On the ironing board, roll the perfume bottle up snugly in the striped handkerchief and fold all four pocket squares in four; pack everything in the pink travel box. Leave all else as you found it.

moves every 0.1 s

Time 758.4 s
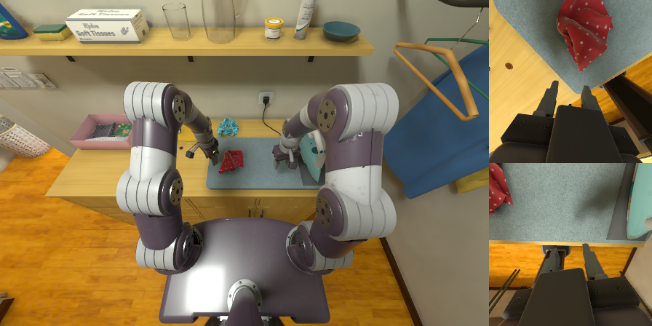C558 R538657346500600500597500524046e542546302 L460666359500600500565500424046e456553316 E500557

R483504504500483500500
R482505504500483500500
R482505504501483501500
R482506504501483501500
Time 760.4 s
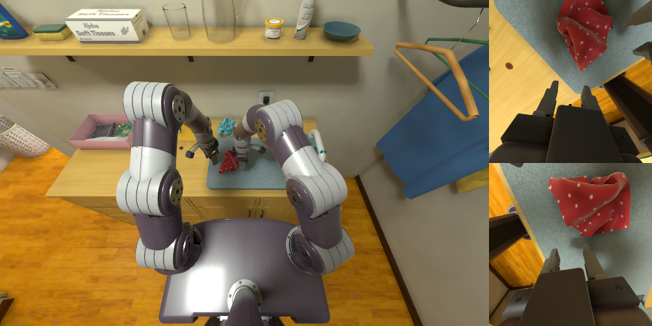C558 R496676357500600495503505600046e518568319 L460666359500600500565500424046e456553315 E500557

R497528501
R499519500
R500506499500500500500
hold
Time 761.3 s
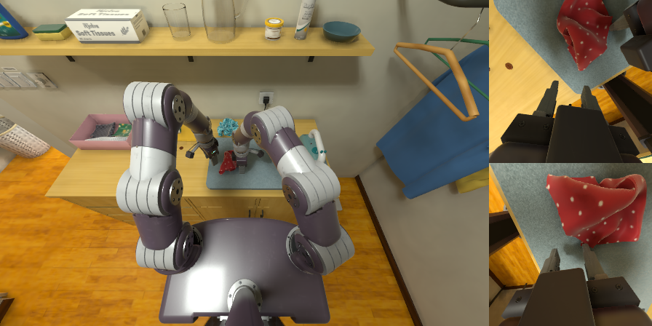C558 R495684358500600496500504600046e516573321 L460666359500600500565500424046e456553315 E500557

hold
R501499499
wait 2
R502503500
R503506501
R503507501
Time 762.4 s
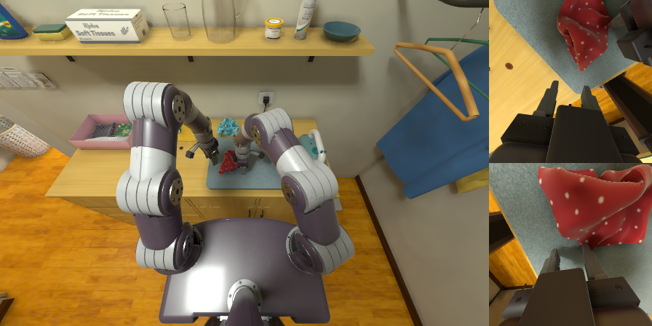C558 R496689359500600496500504600046e516576323 L460666359500600500565500424046e456553315 E500557

R500504499
R500504499
R500503499
R501502499
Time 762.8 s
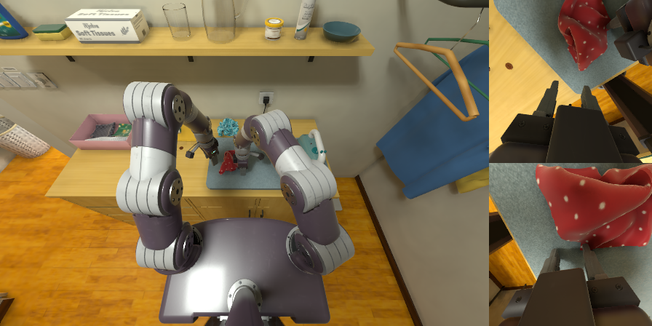C558 R496691359500600495500505600046e515578323 L460666359500600500565500424046e456553315 E500557

hold
hold
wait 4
R500500499
hold
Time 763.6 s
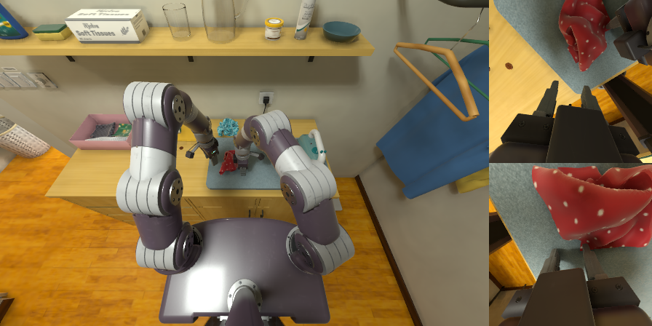C558 R496691359500600496500504600046e515578324 L460666359500600500565500424046e456553315 E500557

R501501498
R503501497
R505500495
R506500493
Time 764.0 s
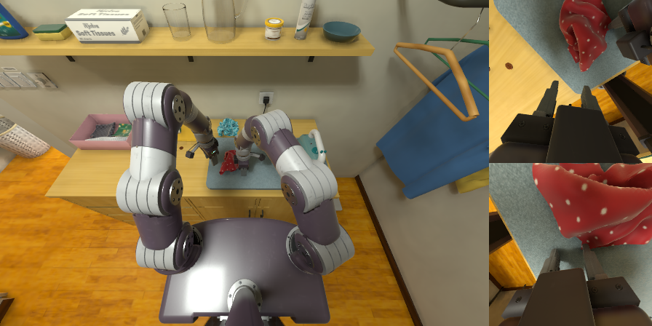C558 R497691358500600496500504600046e516578323 L460666359500600500565500424046e456553315 E500557

R506500493
R506500494
R506500494
R505499494
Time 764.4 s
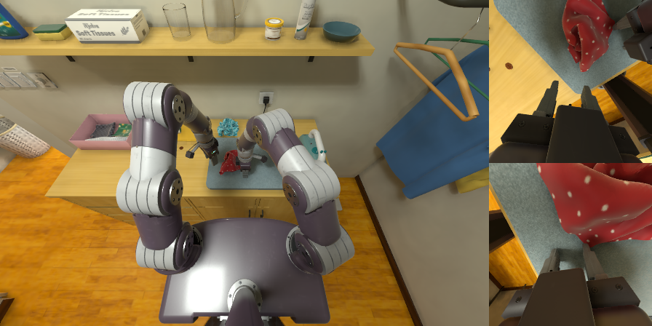C558 R500691355500600496500504600046e517576323 L460666359500600500565500424046e456553315 E500557

R505500494
R505500494
R505499494
R505499495
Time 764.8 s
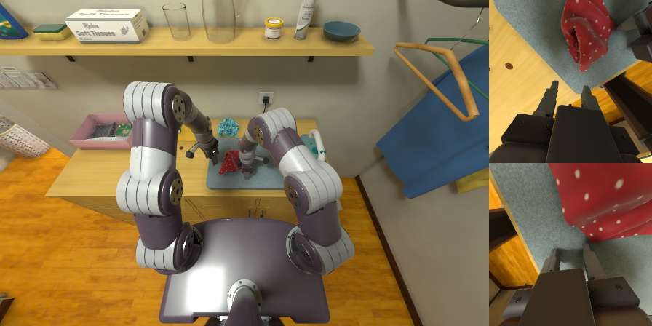C558 R502691353500600496500504600046e518575322 L460666359500600500565500424046e456553315 E500557

R505500495
R505500494
R505500494
R505500494
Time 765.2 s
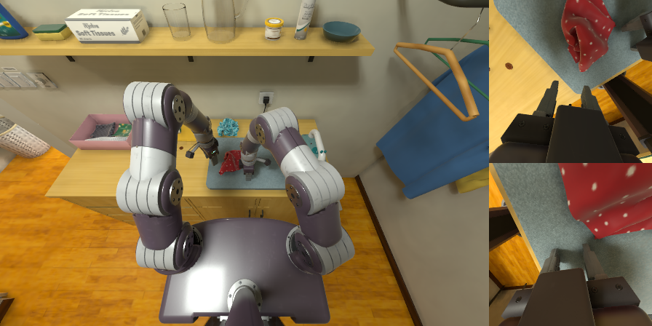C558 R503692351500600496500504600046e519574322 L460666359500600500565500424046e456553315 E500557

R505500495
R505500495
R506500494
R506500493
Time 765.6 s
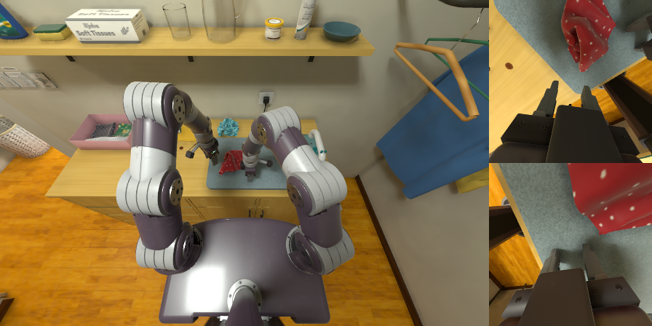C558 R505692349500600496500504600046e520573321 L460666359500600500565500424046e456553315 E500557

R505500495
R503500497
R502500498
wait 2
R502490501503500500500
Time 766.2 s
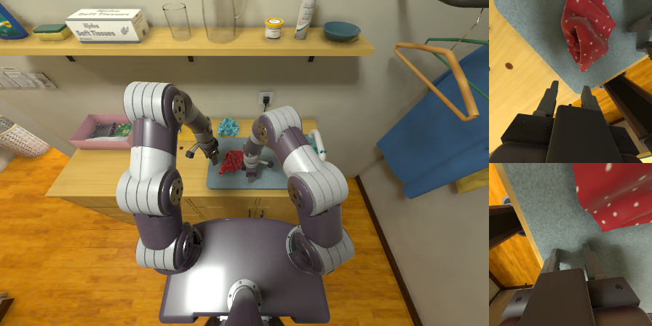C558 R506692349500600496500504600046e520573321 L460666359500600500565500424046e456553315 E500557

R503481504506500500500
R502482511505500500500
R502488517
R502493522
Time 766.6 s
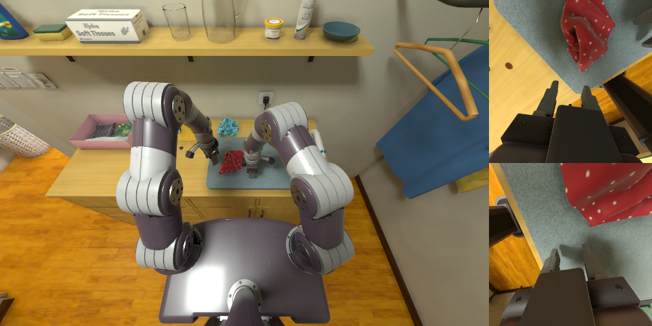C558 R507686354500600502500498600046e522569320 L460666359500600500565500424046e456553316 E500557

R501495525
R500499522
R498501518501500500500
R496504514
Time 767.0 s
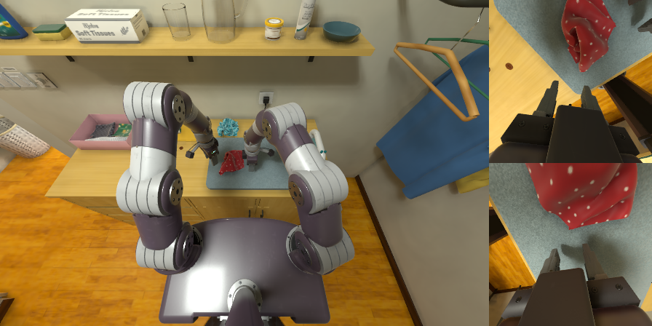C558 R507685363500600501500499600046e522572323 L460666359500600500565500424046e456553315 E500557

R495506513
R497504507
R499501502
hold
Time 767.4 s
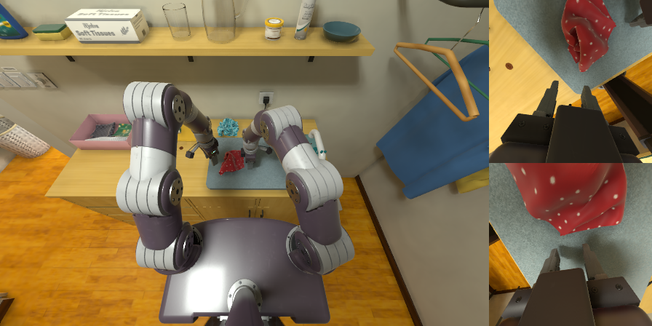C558 R505687367500600502500498600046e522575325 L460666358500600500565500424046e456553315 E500557

hold
hold
hold
R498503493
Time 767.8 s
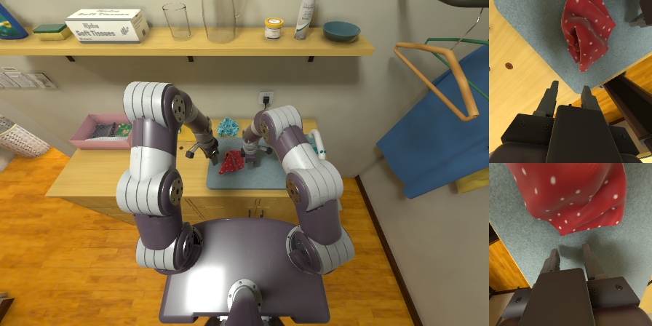C558 R505687367500600502500498600046e522575325 L460666359500600500565500424046e456553315 E500557

R496507488
R494507488
R492505491501500500500
R490503494
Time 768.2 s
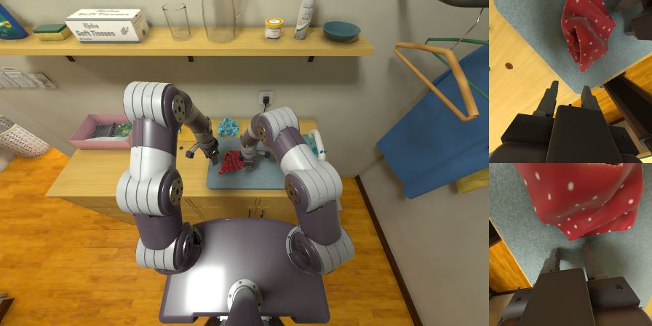C558 R503690363500600503500497600046e519576324 L460666359500600500565500424046e456553315 E500557

R488501497
R486500499
R485500500
R486500500
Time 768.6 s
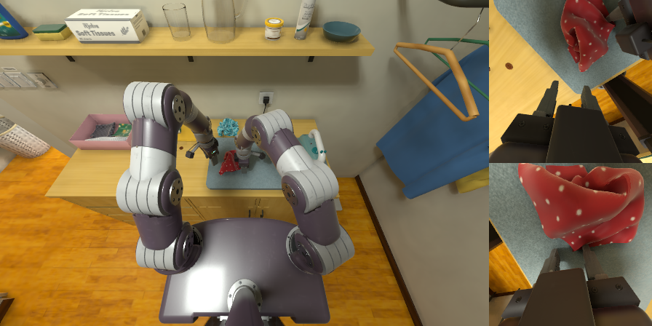C558 R497691362500600503500497600046e516577323 L460666359500600500565500424046e456553315 E500557

R488500499
R490499500
R493499501
R497499503
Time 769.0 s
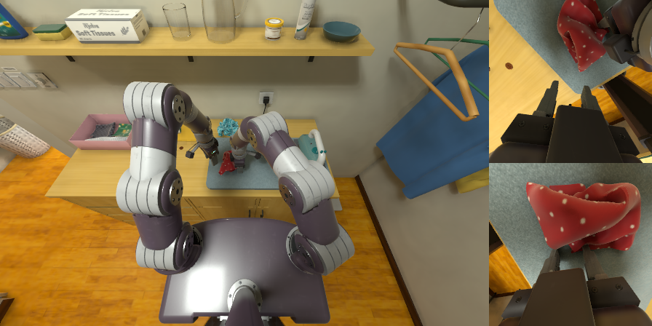C558 R492691363500600503500497600046e513579323 L460666359500600500565500424046e456553315 E500557

R501498505
R503498507
R504498507
R505499506
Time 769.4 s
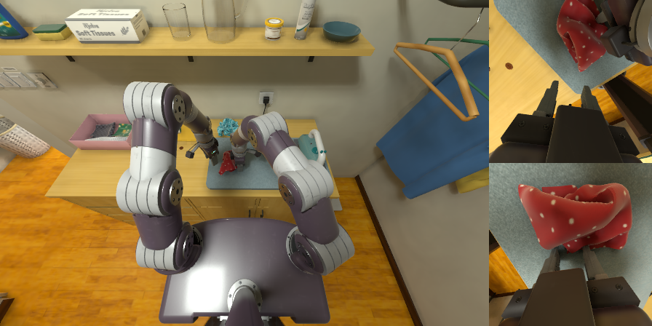C558 R493690366500600503500497600046e514580324 L460666359500600500565500424046e456553315 E500557

R506499505
R507499505
R507499504
R505499502
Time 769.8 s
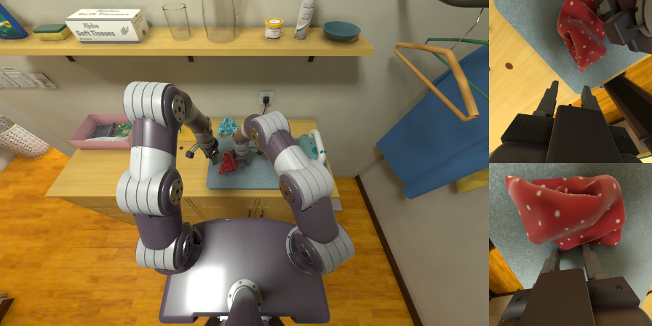C558 R495690368500600503500497600046e516580325 L460666359500600500565500424046e456553315 E500557

hold
hold
hold
hold
R500496499
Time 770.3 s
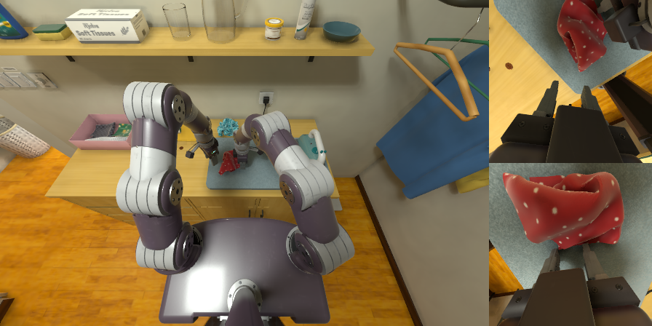C558 R496690368500600503500497600046e516580325 L460666359500600500565500424046e456553315 E500557

R499493500500501500500
R496494499
R494498499
R496501499
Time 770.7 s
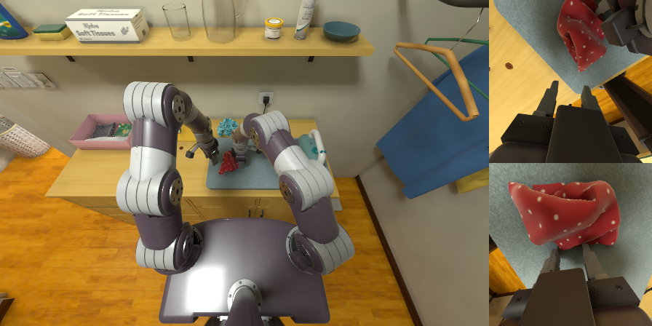C558 R494689368500600503501497600046e515580325 L460666359500600500565500424046e456553315 E500557

R499503499
R500505499
R500506499
hold
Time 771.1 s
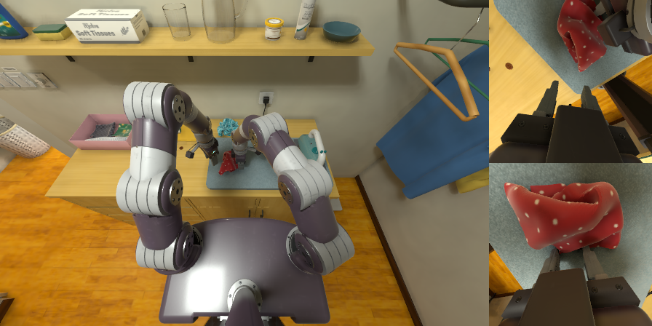C558 R493691368500600503501497600046e515582325 L460666359500600500565500424046e456553315 E500557

hold
R501499499
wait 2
R501501499
R501502499
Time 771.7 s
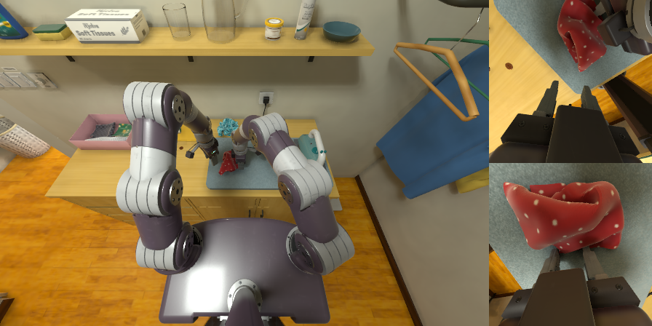C558 R494692368500600503501497600046e515582326 L460666359500600500565500424046e456553315 E500557

R500502499
R500503499
hold
R501503499500500500493
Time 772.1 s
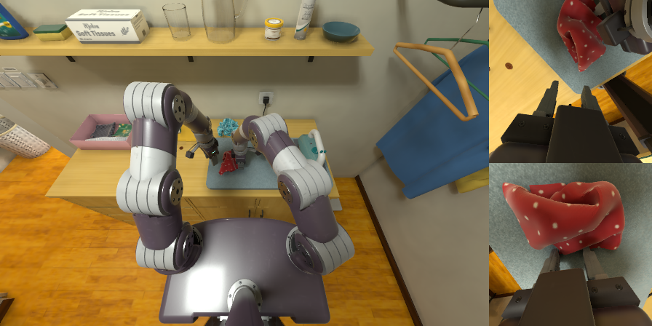C558 R493692369500600503501497600046e514582326 L460666359500600500565500424046e456553316 E500557

R501502501
R501502503501500500493
R501502504
R501502504501500500492
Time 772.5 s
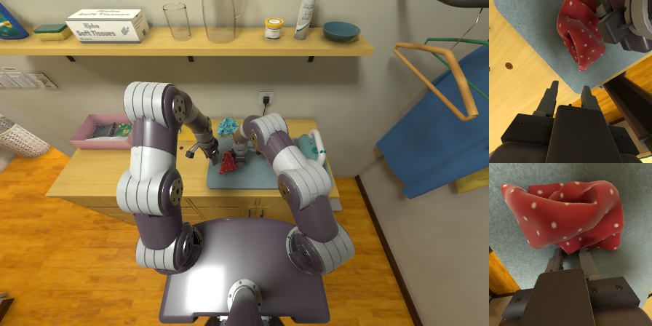C558 R494692370499600502500498600034e515583327 L460666359500600500565500424046e456553316 E500557

R501502504
R501502504500500499493
R501502504
R501502505501500500492
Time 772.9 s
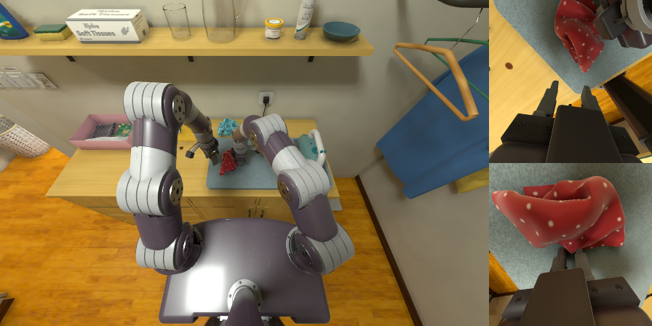C558 R494692371500600501500499600020e515584327 L460666359500600500565500424046e456553316 E500557

R501502505
R501502504501500500495
R501502504
R501502504501500499495
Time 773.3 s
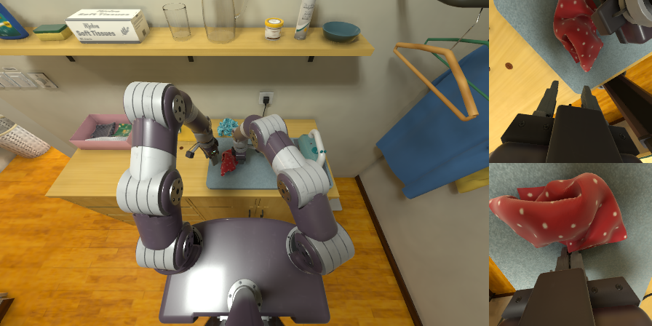C558 R493692373499600502500498600007e515585328 L460666359500600500565500424046e456553316 E500557

R501502504
R501502503
R501502502
hold
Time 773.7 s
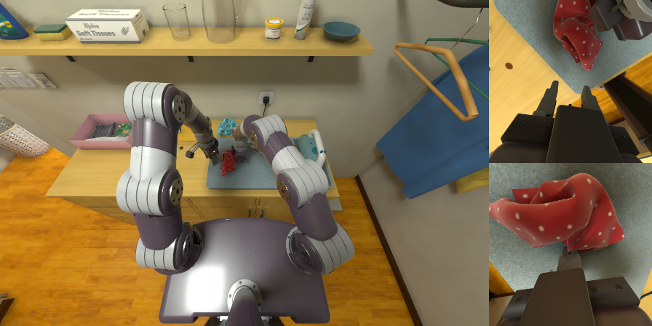C558 R494692374500600502500498600002e515586328 L460666359500600500565500424046e456553316 E500557

hold
hold
R503493498499500500500
R505486496
R507483494499501500500
